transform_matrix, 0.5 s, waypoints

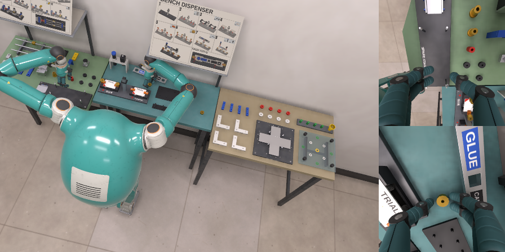R 553 -83 820, 0 0 -100, 94 -34 0, 30, tips 0 -24 146, 12 22 147, -12 23 147. L 347 341 935, 0 0 -100, 100 -6 0, 30, tips 0 24 146, 12 -23 146, -12 -23 146. Base. Camera -600 -367 2462, 49 -1 -87, 21 -97 13
right matrix: 0.340 0.941 0.001 0.553 0.940 -0.340 0.002 -0.083 0.003 0.000 -1.000 0.820; gripper: 0.030; thumb: 0.000 -0.024 0.146; index: 0.012 0.022 0.147; middle: -0.012 0.023 0.147
left matrix: 0.064 0.998 -0.001 0.347 0.998 -0.064 -0.004 0.341 -0.004 -0.001 -1.000 0.935; gripper: 0.030; thumb: 0.000 0.024 0.146; index: 0.012 -0.023 0.146; middle: -0.012 -0.023 0.146
base: 0.000 0.000 0.000

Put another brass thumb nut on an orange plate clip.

right matrix: 0.340 0.941 0.001 0.553 0.941 -0.340 0.003 -0.083 0.003 0.000 -1.000 0.814; gripper: 0.015; thumb: 0.000 -0.016 0.145; index: 0.012 0.015 0.146; middle: -0.012 0.015 0.146
left matrix: -0.197 0.980 -0.028 0.416 0.980 0.196 -0.019 0.203 -0.013 -0.031 -0.999 0.907
